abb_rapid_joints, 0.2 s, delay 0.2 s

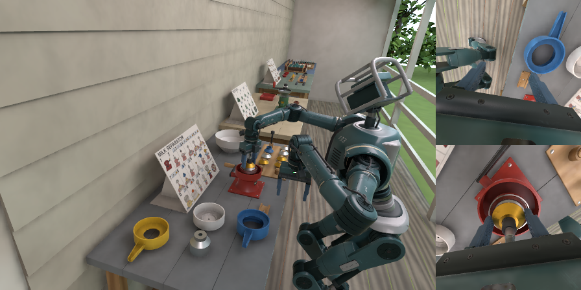R joints 98 8 -96 72 -81 88 93, 510 7 861, 0 -1 -100, -49 -87 0, 61. L joints 97 84 -74 139 109 -104 -31, 273 302 922, 1 -1 -100, 100 2 1, 85. Torso joints 260. Base. Camera 245 1236 1497, 30 -86 -40, -94 -35 4
T_ROB_R: MoveAbsJ [97.9,7.8,-95.6,71.6,-81.3,88.4,92.6], vmax, fine, tool0;
T_ROB_R: g_MoveTo 60.5;
T_ROB_L: MoveAbsJ [97.2,84.1,-73.6,138.8,108.6,-104.2,-31.4], vmax, fine, tool0;
T_ROB_L: g_MoveTo 84.6;
Set_torso [260.3];
Set_base [0.0,0.0,0.0];

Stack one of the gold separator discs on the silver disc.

T_ROB_R: MoveAbsJ [97.3,8.0,-96.0,71.9,-81.8,87.7,92.7], vmax, fine, tool0;
T_ROB_R: g_MoveTo 54.5;
Set_base [-0.1,0.0,0.0];
